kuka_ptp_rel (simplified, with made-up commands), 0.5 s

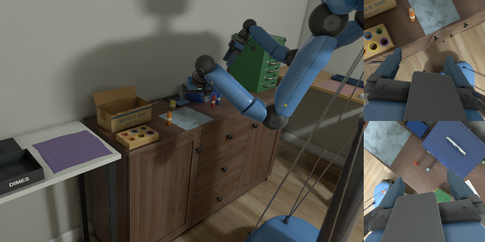R joints 2 42 74 19 -99 -44, 716 -167 1073, 29 32 -90, 74 -67 0, 94. L joints 32 9 118 35 -108 -52, 500 336 1036, 48 -35 -80, -59 -81 0, 94. Torso joints 744. Base. Camera -303 1249 1511, 62 -65 -44, -70 -71 7

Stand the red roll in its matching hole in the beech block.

R: PTP_REL {A1 0.03, A2 0.10, A3 -0.28, A4 0.01, A5 0.13, A6 -0.06}
L: PTP_REL {A1 -0.10, A2 0.05, A3 -0.10, A4 -0.07, A5 0.05, A6 0.03}
SET_base({forward 34.1, left -33.1, turn_left -0.35})
